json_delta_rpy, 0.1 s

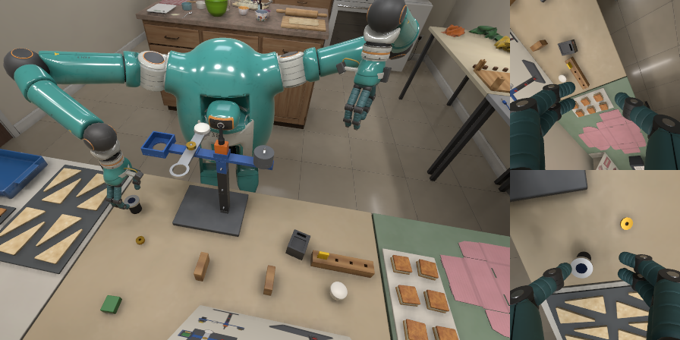R 350 -308 147, 1 0 -100, 95 -33 1, 59, tips 0 -38 145, 12 38 146, -12 37 146. L 339 352 424, 20 1 -98, -70 71 -14, 50, tips 0 34 145, 12 -33 147, -12 -33 147. Base. Camera 870 26 805, -68 8 -73, 7 100 4

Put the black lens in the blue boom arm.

{"right": {"position": {"x": -13.4, "y": -10.7, "z": -13.4}, "rotation": {"roll": 0.1, "pitch": 0.1, "yaw": -1.0}, "grip": 0.47}}
